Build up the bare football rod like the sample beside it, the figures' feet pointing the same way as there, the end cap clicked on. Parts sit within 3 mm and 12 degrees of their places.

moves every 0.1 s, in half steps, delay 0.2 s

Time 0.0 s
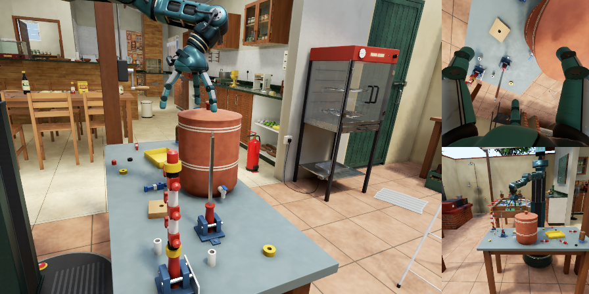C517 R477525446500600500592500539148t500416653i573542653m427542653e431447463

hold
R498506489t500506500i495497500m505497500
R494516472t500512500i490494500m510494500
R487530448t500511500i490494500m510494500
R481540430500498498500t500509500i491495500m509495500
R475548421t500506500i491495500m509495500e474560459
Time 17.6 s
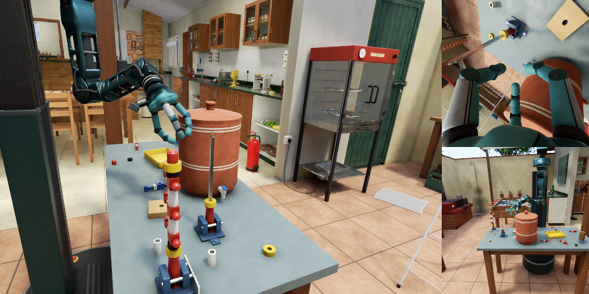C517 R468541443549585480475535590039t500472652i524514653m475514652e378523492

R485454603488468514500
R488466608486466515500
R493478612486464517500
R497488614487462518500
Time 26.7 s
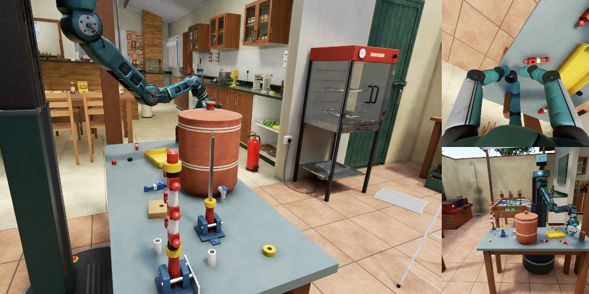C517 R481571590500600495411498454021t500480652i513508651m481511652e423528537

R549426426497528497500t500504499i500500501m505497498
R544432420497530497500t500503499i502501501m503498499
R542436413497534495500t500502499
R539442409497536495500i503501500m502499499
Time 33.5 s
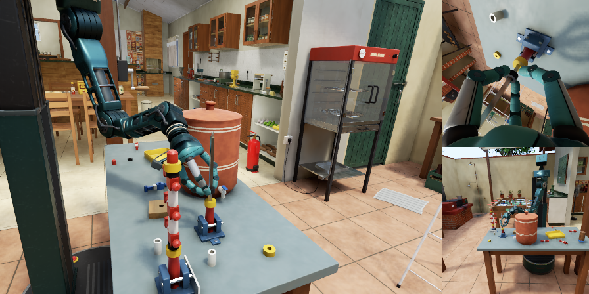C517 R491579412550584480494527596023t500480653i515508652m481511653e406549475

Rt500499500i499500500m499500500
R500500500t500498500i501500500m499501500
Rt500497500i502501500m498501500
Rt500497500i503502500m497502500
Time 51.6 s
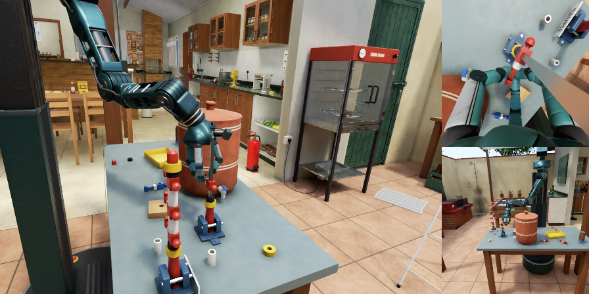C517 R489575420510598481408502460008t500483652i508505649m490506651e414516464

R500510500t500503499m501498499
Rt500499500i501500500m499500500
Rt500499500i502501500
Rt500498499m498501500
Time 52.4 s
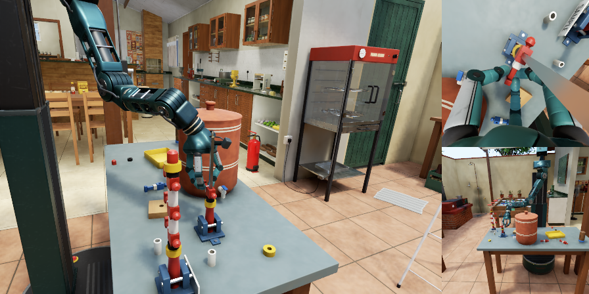C517 R489578420510598481408502460016t500478653i511506649m486508651e414516464

Ri507504502
Ri502501501m498501501
hold
hold
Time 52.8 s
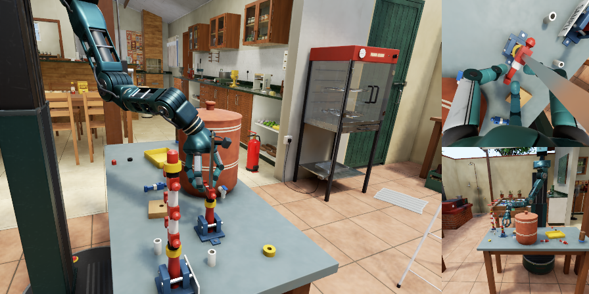C517 R489578420510598481408502460033t500475653i522512652m479512653e414516464

hold
R496480507t500499500i501501500m498501500
R494458515i501500500m499501500
R494430517500500502500
R495412511
R498400501499498504500
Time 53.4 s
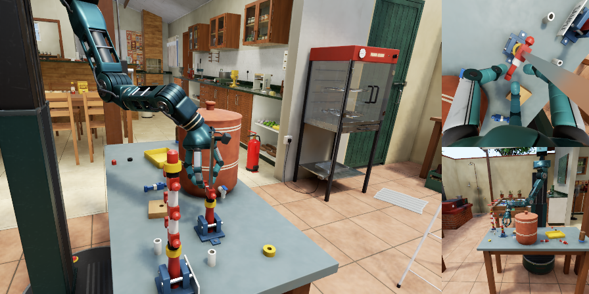C517 R488570422510598481408502460034t500474653i522513652m478513653e413518466

R501396494499496504500
R503396488499494504500
R505396481499494504500
R507402465497494505500
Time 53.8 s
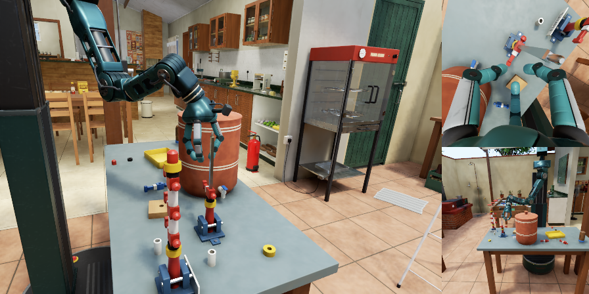C517 R488551422509598480409500458034t500474653i522513652m478513653e417515463

R509412447495492505500
R510436426493490502500
R512458408491490502500
R512480400487488503500
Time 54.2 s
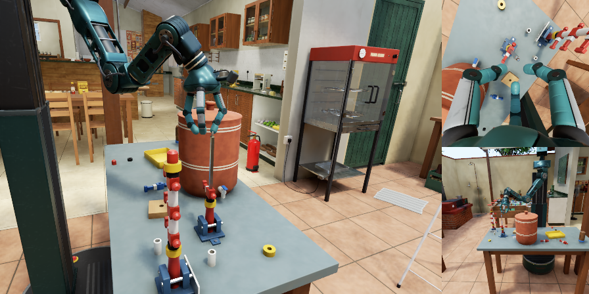C517 R489532413508597478412496453034t500474653i522513652m478513653e425505453

R513494398483486502500
R510510408480486505500
R509520422478488507500
R507522446480490507500
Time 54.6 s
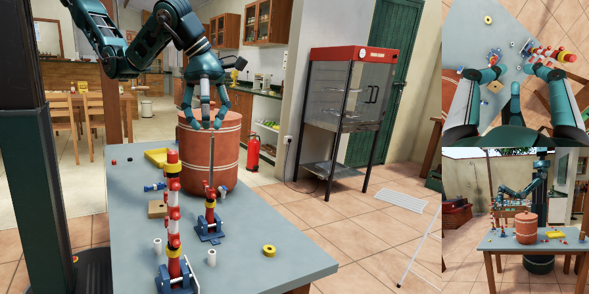C517 R492529390508594468417488446034t500474653i522513652m478513653e428494443

R504518466486492505500
R502508484493496502500
R499502494
R500500500498500500500
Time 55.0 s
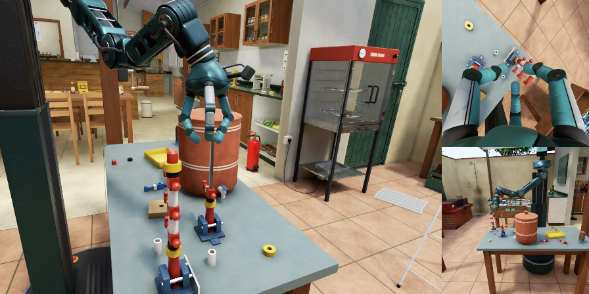C517 R493533382506591459421479443034t500474653i522513652m478513653e430490441

hold
hold
R502504500
R500514500e500514500
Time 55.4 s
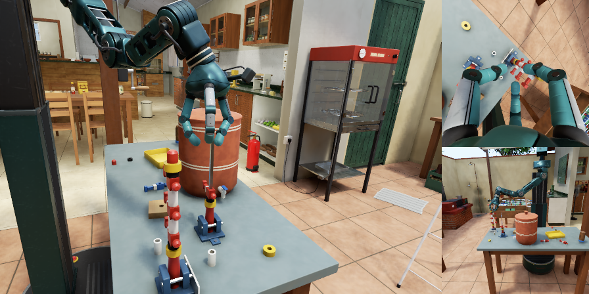C517 R493533381506591458421479443034t500474653i522513652m478513653e429490441

R500524500e500528500
R500534502e500538500
R500542500e500540500
R500552500e500544502
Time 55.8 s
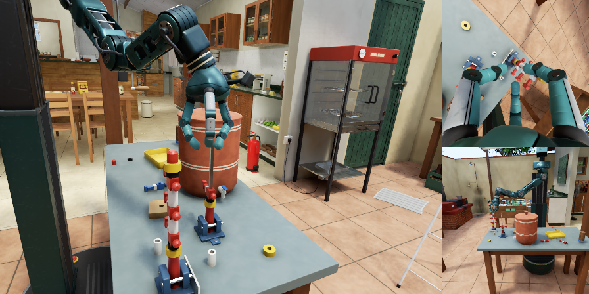C517 R493537381506591458421479443034t500474653i522513652m478513653e430495441

R500554500e498546501
R500546500e500544500
R500544502e500544500
R500540502e500542500
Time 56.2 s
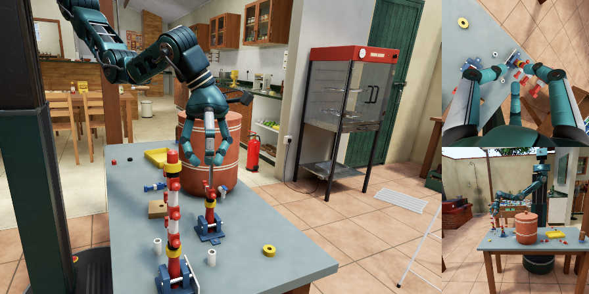C517 R493547381506591458421479443034t500474653i522513652m478513653e429504441

R500540500e500542500
R500542500e500544500
R500542500e500544500
R500544500e500544500
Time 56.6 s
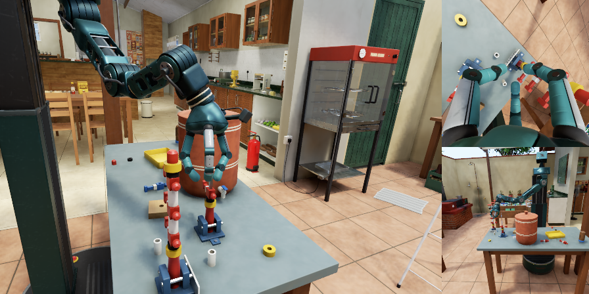C517 R493556381506591458421479443034t500474653i522513652m478513653e429513441

R500542500e500544500
R500544500e500544500
R500544500e500544500
R500546500e500544500
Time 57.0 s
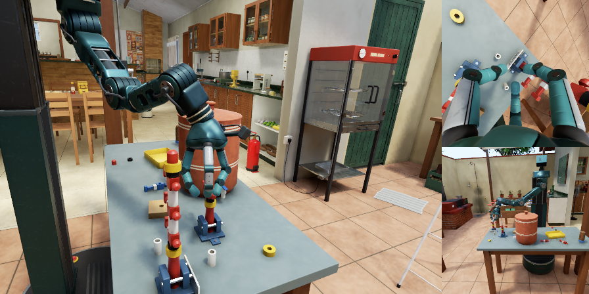C517 R493565381506591458421479443034t500474653i522513652m478513653e429522441

R500544500e500546500
R500544502e500546500
R500544502e500544500
R500542500e500542500
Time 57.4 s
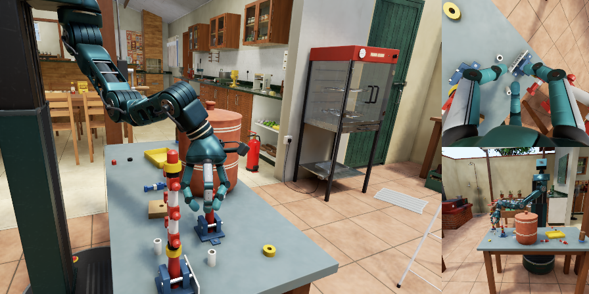C517 R493574381506591458421479443034t500474653i522513652m478513653e429531441

R500540500e500542500
R500540500e500542500
R500542500e500542500
R500540500e500542500
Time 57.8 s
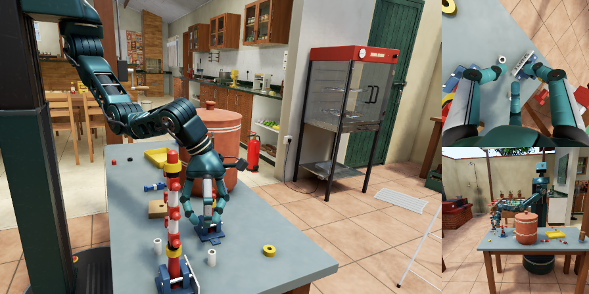C517 R493583381506591458421479443034t500474653i522513652m478513653e429540441

R500532500e500542498
R500522500e500534498
R500512500
hold
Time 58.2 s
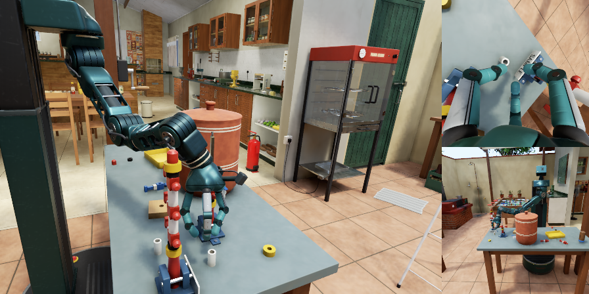C517 R493591381506591458421479443034t500474653i522513652m478513653e430548441

hold
hold
hold
hold
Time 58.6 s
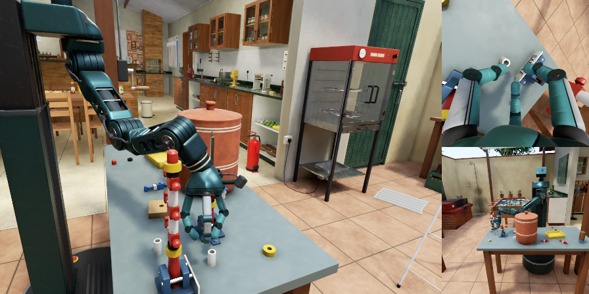C517 R493591381506591458421479443034t500474653i522513652m478513653e430549441

R509504506
R518506511
R522504512
R516504510
hold
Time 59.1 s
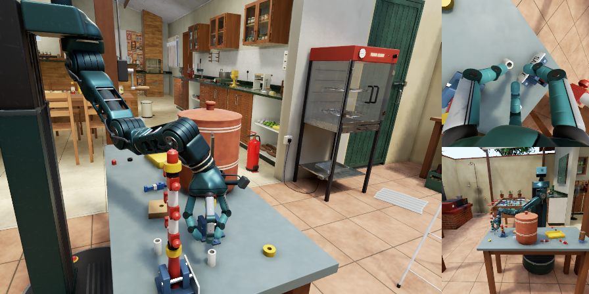C517 R496592383506591458421479443034t500474653i522513652m478513653e431548442

R501502502
hold
hold
hold
hold
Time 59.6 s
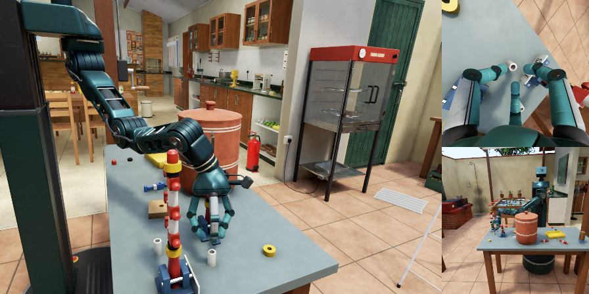C517 R497592384506591458421479443034t500474653i522513652m478513653e432547442

R500500500
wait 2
R500514492500502500500
R502530484t500503500i498499500m503498500
R501540480t500506500i496498500m505497500
R502538482499500498500
R501530486t500506500i496498500m505497500
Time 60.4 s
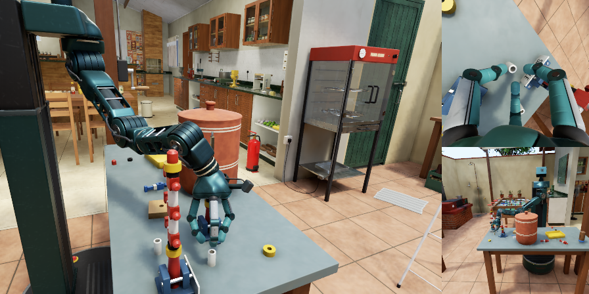C517 R497596382505591458420479444032t500476653i521512652m479512653e432545441

R500520490i496498500
R501510494t500503499i496498499m504498499
R500504500t500506497i493496497m508496496
Rt500505497
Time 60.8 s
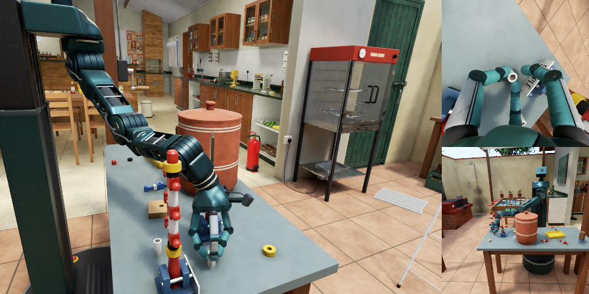C517 R497602379506590458420479444020t500482653i516509652m484509653e432543439

Rt500506498i495497498
Rm507496497
R500500500
hold
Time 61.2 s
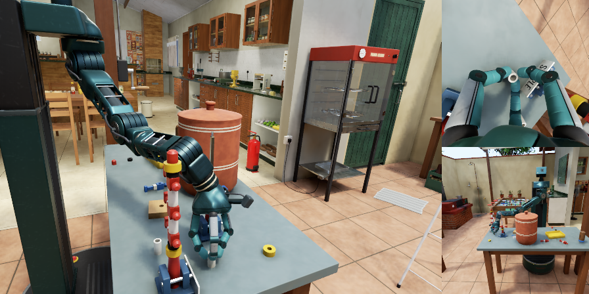C517 R497602379506590458420479444014t500483652i510506650m485509652e432544439

Rt500505498i501500500m506496497
R500498500t500503499i502501501m505497498
R499488506m504498498
R499474512501500502500i502501501
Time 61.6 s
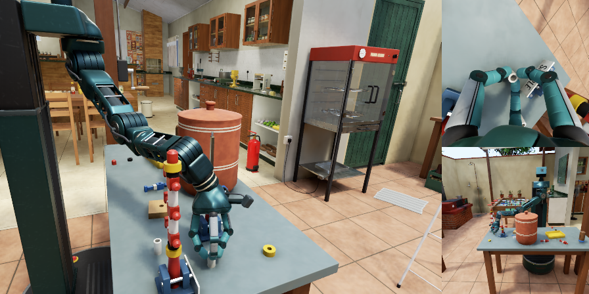C517 R497602379506591458420479444014t500483652i510506650m485509652e432544439

R503452515502502500500i502501501m504498499
R507434512500508498500t500503499m503498499
R518434494500518492500
R527444476502526490500t500502499i501501501
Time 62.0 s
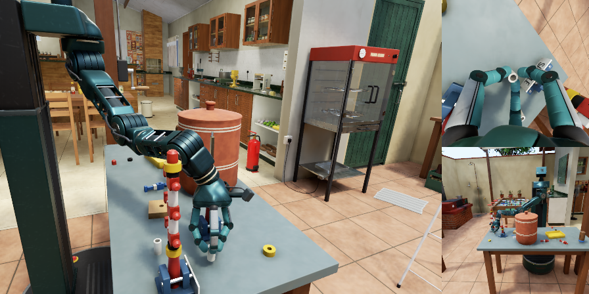C517 R497595381506591459420480444016t500483653i512507651m484509653e432545441

R524458469502522490500i502501501m503498499
R518474478501516494500t500501499m502499499
R509488490i502501500
hold
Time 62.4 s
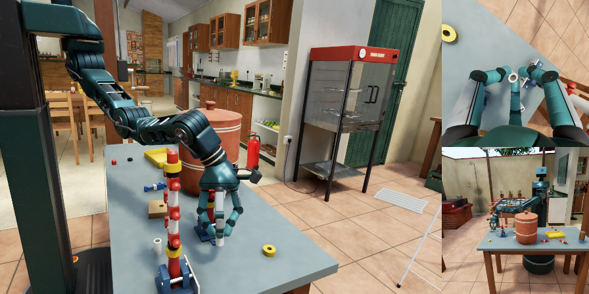C517 R502585377505591459411485457018t500483653i514508652m484509653e436536438

Rt500504499i498499499m505497498
Rt500506498i496497498m507496497
Ri495497498m508496497
R500494500e498496500
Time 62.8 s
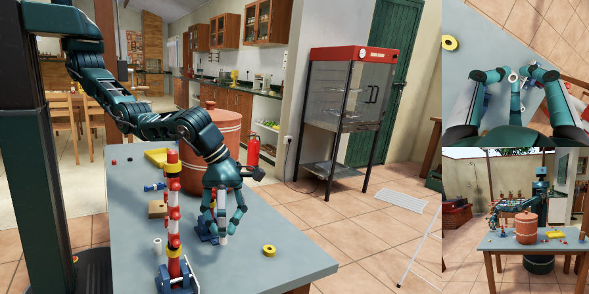C517 R503584376504591459410486459018t500483653i514508651m484509653e436535438

R500480500t500504498i499500500m506497497e498482500
R500464500t500503499i502501501m504498498e498468500
R498452500t500502499i503502501m503498498e500460500
R498452500i503502501e500460500
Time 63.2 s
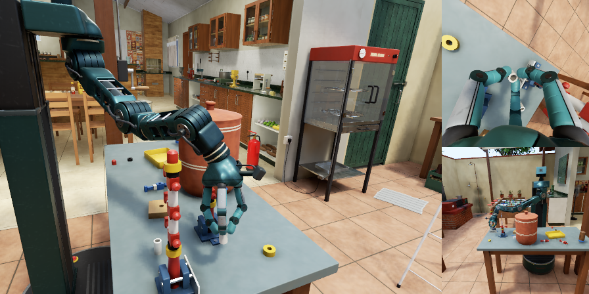C517 R503581376505591459410486459014t500483653i510506650m485509653e436532438

R500458500m502499499e500462500
R500464500m503498499e500464500
R500462500t500504498i499499499m505497498e500464500
R500466500t500505498i498499499m506497497e500464500
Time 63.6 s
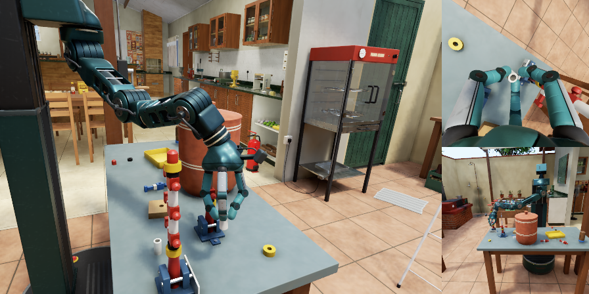C517 R502572376505591459410486459017t500482653i513508651m484509652e436524438

R500466500i497499499m506496497e500464502
R500464502m507496497e500464502
R500460502t500505498i498499499e500462502
R500458500e500460500
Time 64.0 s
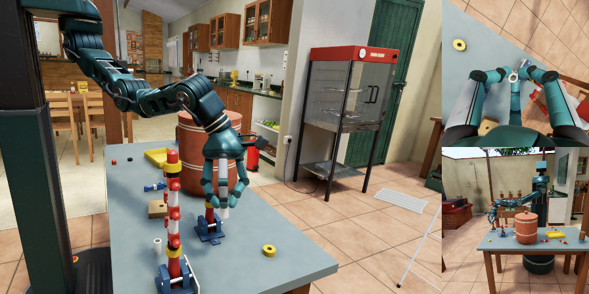C517 R502563376505591459410486459015t500483652i511507650m485509652e436517438

R500462500e500462500
R500466500e500464500
R500466500e500464502
R500470500e498464501
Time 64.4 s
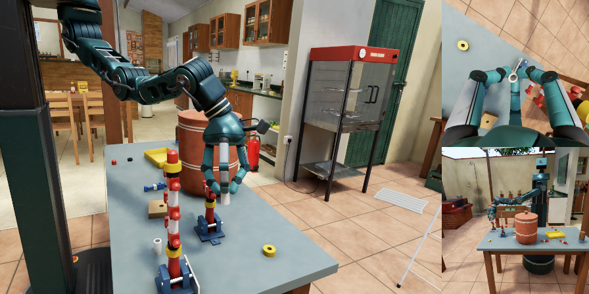C517 R502556376504591459410486459014t500483652i510506649m485509652e436509438

R500480500t500504498i501500500m506497497e498472501
Re498486501
hold
Rt500505498
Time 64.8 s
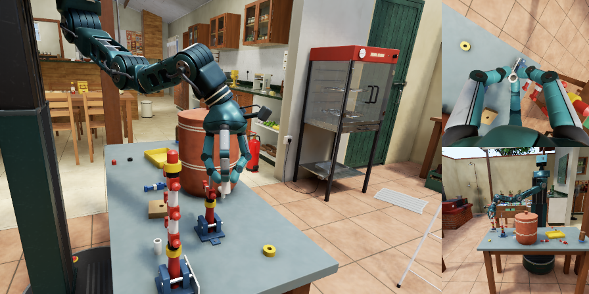C517 R502551376505591459410486459014t500483652i511506649m485509652e436503438

Rt500506498i499499500m507496497
hold
R497490512500504500500
R495476528502512500500t500505498
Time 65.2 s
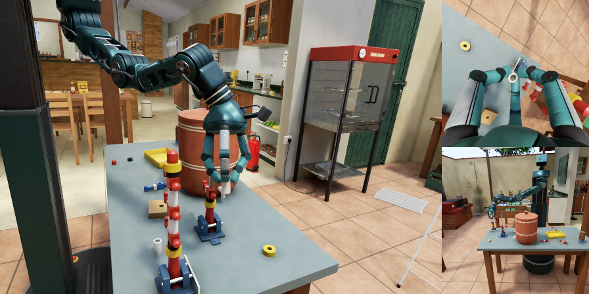C517 R503551376504591459410486459014t500483652i510506649m485509652e436503438

R490462549503522503500t500504498i501501500m506497497
R489446563503530503500i502501501m505497498
R486438575503534505500t500503498m504497498
R484434581503536505500
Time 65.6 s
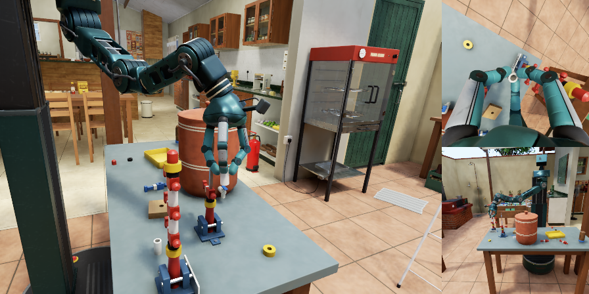C517 R501546383499592460406485468014t500483652i510506649m485509652e437509443

R484434583501538506500t500504498m506497497
R484432583501538506500t500505498i499499499m507496497
R485434579499536506500t500506498i498499499
R487440571499532506500
